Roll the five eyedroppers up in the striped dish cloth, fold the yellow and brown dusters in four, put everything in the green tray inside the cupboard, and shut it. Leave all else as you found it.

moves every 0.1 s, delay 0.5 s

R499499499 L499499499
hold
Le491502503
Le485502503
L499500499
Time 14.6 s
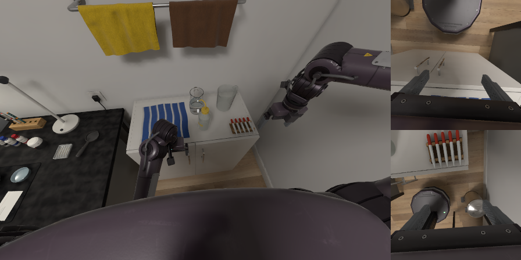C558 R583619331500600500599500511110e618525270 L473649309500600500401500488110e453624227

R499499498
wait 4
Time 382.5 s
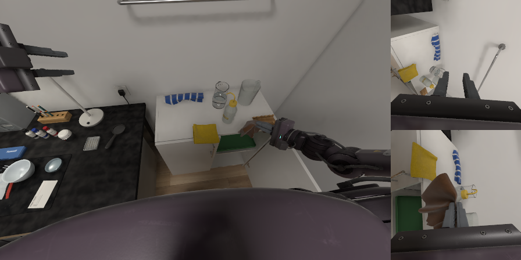C558 R567620335448542574495412547003e623524254 L417548331529553580494418557028e368547217

hold
hold
hold
hold
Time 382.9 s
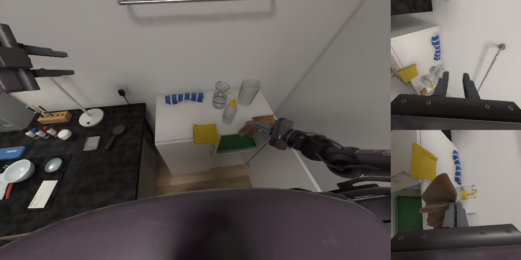C558 R567620335448542574495412547003e623524254 L417548331529553580494418557028e368547217

hold
hold
R500500499
R500502499 L500502498
R500505499e500506501 L500505499e500506501
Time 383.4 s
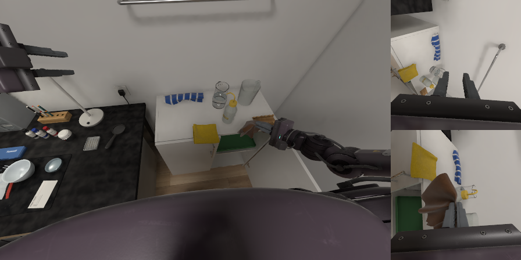C558 R567620335448542574495412547003e623524254 L417548331529553580494418557028e368547217

R500508499e499509501 L500508499e500511503
R500511499e499512500 L499511499e500514503
R500514499e500515500 L500514499e500515501
R500517499e500519500 L500518498e500518501
R500520499e501522500 L500520498e500521501
R500522499e502524501 L500522499e500520499
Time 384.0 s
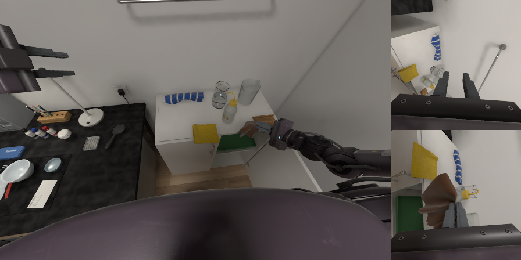C558 R567620335448542574495412547003e623524255 L417548331529553580494418557028e368546217

R500522499e502524501 L500522499e501517497
R501520499e501521500 L500520499e500517499
R501518498e500519500 L500518498e500518501
R500517499e500519500 L500517498e500518501
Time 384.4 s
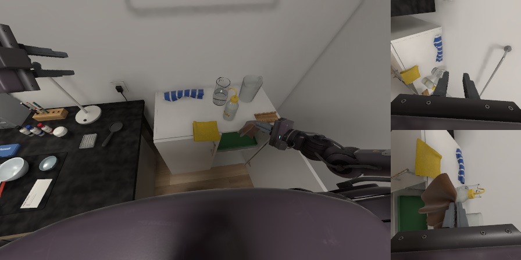C558 R567620335448542574495412547003e623523254 L417548330529553580494418557028e368546217

R499517499e500518500 L500517499e500518502
R500517499e500519500 L500518499e500519502
R500517499e500519500 L500517499e500518501
R500517499e500519500 L500517499e500518501
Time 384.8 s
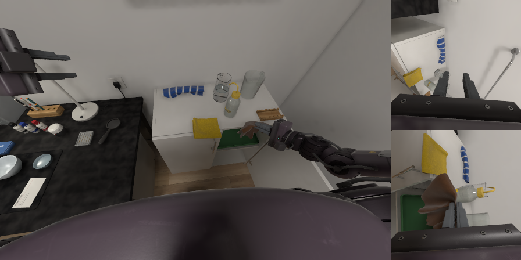C558 R567622335448542574495412547003e624525255 L417550331529553580494418557028e368546216

R500517499e500518500 L500517499e500518502
R500517499e500519501 L500517499e500519502
R500517499e500519501 L500518499e500518501
R500516499e500518500 L500516499e500517501
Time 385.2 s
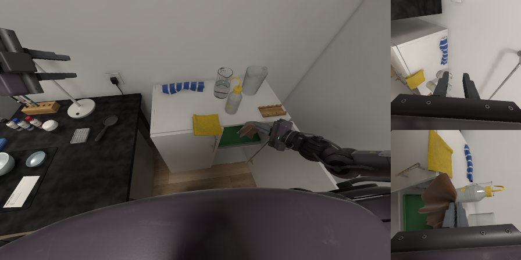C558 R567622335448542574495412547003e624526255 L417549331529553580494418557028e368547216

R500517499e500518500 L500516498e500517501
R500518499e500519500 L500517498e500518501
R500518499e500520500 L500519499e500519501
R500518499e500520500 L500519499e500519501
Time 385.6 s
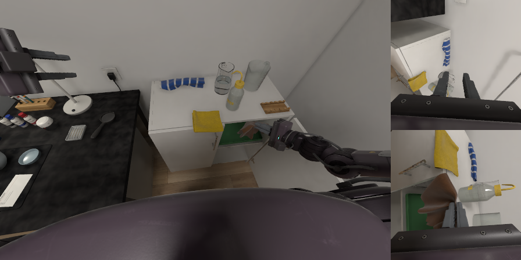C558 R567622335448542574495412547003e624525255 L417550331529553580494418557028e368546216

R500518499e500520500 L500518499e500519501
R500519499e500520500 L500518499e500519501
R500519499e500520501 L500519499e500520502
R500518499e500520501 L500519499e500520501
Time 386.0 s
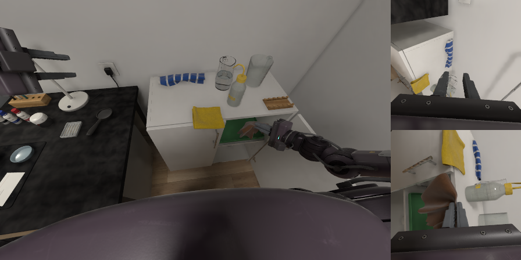C558 R567622335448542574495412547003e624525255 L417549331529553580494418557028e368546216

R500516499e500518500 L500516499e500518501
R500517499e500519500 L500517498e500518501
R500518499e500520500 L500518498e500518501
R500519499e500520500 L500519499e500519501
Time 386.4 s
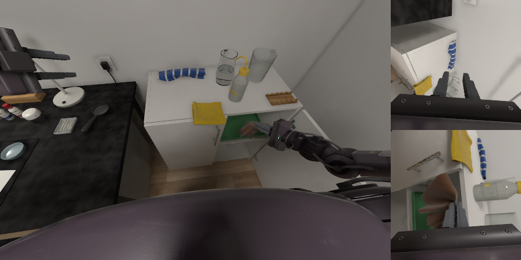C558 R567622335448542574495412547003e624525255 L417549331529553580494418557028e368546216

R500518499e500519500 L500518499e500520502
R500517499e500519500 L500517499e500519502
R500517499e500519500 L500517499e500517501
R500517499e500519500 L500518499e500518501
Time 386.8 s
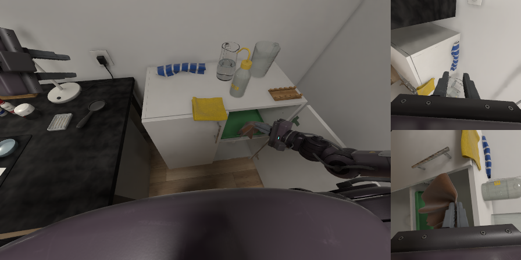C558 R567622335448542574495412547003e624525255 L417550331529553580494418557028e368546216

R500517500e500518501 L500517499e500518501
R500516500e500518501 L500516499e500518501
R500516499e500517500 L500516499e500517501
R500517499e500519500 L500517499e500517501
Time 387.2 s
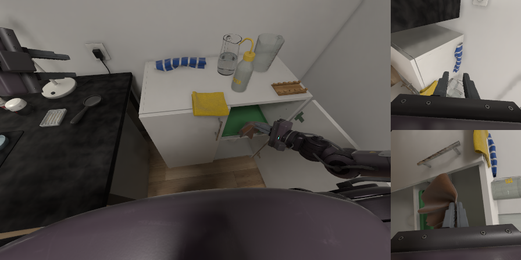C558 R567622335448542574495412547003e624525255 L417549331529553580494418557028e368546216

R500518499e500519500 L500518499e500518500
R501519499e500520500 L500519499e500519500
R500519499e500520500 L500519499e500520501
R500518499e500520500 L500518499e500520502
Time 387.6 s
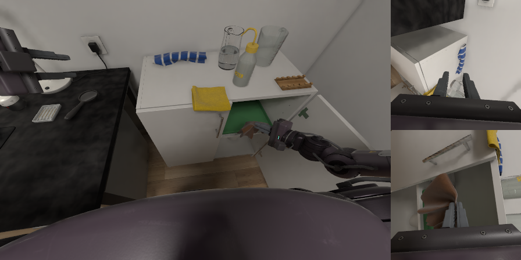C558 R567622335448542574495412547003e624525255 L417549331529553580494418557028e368546216

R500518499e500520500 L500519499e500519501
R500518499e500520500 L500519499e500519500
R500518500e500520501 L500518499e500519501
R500517500e500518501 L500516499e500519502
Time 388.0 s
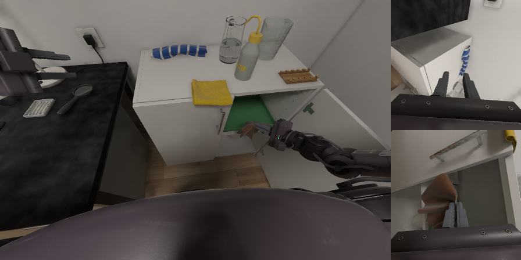C558 R567622335448542574495412547003e624525255 L417549331529553580494418557028e368546216

R500515499e499516500 L500515499e499518503
R500512499e498513499 L500512499e499518505
R500508499e498509500 L499509499e499513504
R500504499e499506500 L499505499e500507502
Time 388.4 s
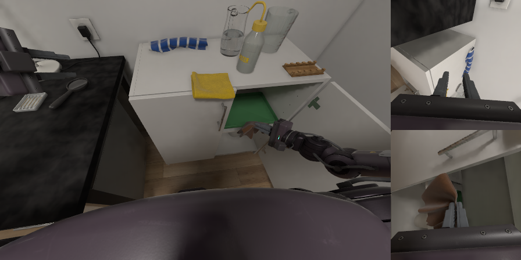C558 R567622335448542574495412547003e624525255 L417549331529553580494418557028e368546216

R500502499
hold
hold
hold
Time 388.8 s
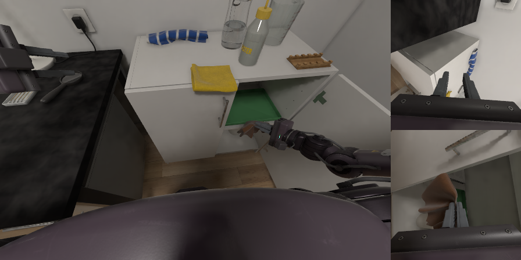C558 R567620335448543574495412547003e623524255 L417548331529553580494418557028e368546217

hold
hold
hold
hold
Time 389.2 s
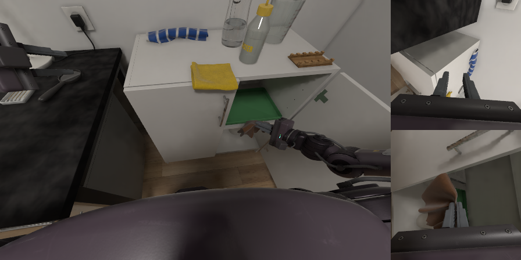C558 R567620335448542574495412547003e623524255 L417547331529553580494418557028e368547218

hold
R500499501501500500500
R500498509502500500500
R500498520504500500500
R500497529505501500500
R499497533506501501500
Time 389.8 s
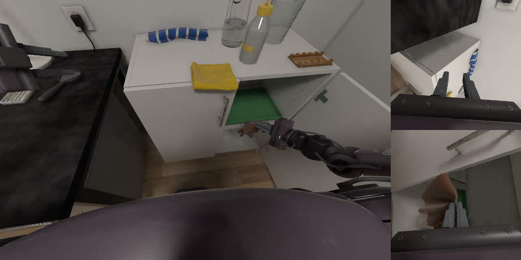C558 R567620335448542574495412547003e623524255 L417548331529553580494418557028e368547218

R499497535507501501500
R499497536507501500500
R498497536506501500500
R498498535504500500500
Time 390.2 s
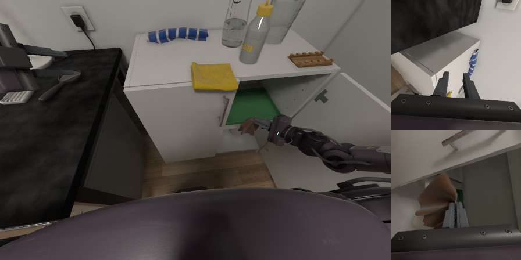C558 R567620341448539576495410543003e624527255 L417548331529553580494418557028e368547218

R498499535503500500500
R497499535503500500500
R497499535503500500500
R497499535503501500500
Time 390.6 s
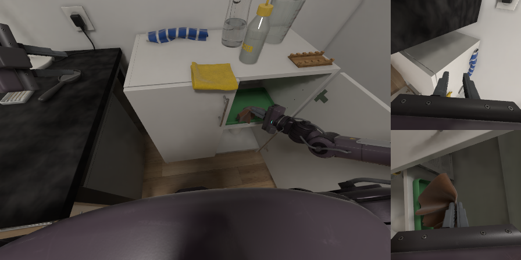C558 R566618358448531580496406534003e627541255 L417548331529553580494418557028e368547218

R497499535502501500500
R497500535502500500500
R497500535503500500500
R497501533
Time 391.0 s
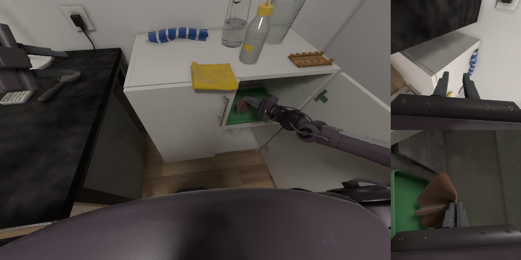C558 R565618374448527581497404529003e627559256 L417548331529553580494418557028e368547218

R497500529502500500500
R497500525502500500500
R498501519
R499500513501500500500
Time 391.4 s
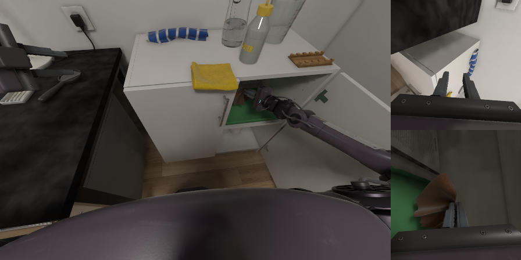C558 R564619390448524582497403526003e622575262 L417548330529553580494418557028e368547217

R500499506
hold
hold
hold
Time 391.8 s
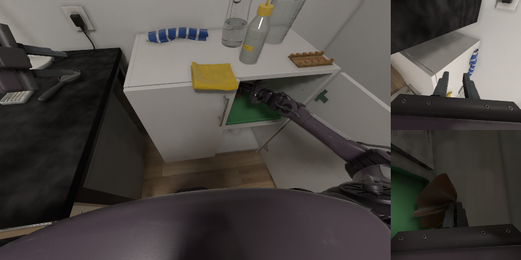C558 R562619402448521583497403523003e614584271 L417548330529553580494418557028e368547217

hold
hold
hold
hold
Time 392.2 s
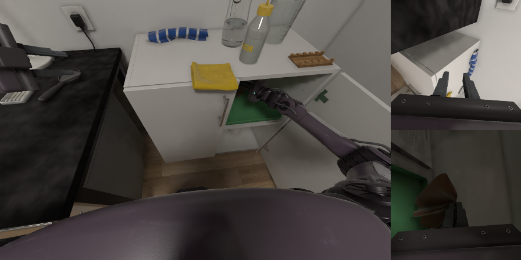C558 R562619405448521583497403523003e612585274 L417548330529553580494418557028e368547217

hold
hold
hold
hold
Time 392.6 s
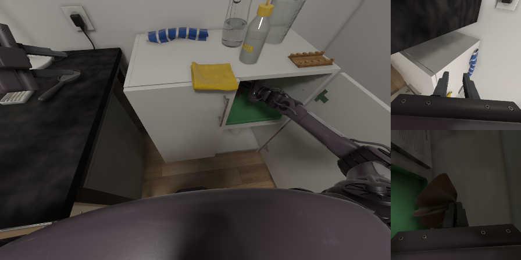C558 R562619405448521583497403523003e612585274 L417548330529553580494418557028e368547217

hold
R499499509501500501500
R499499519
R498500526
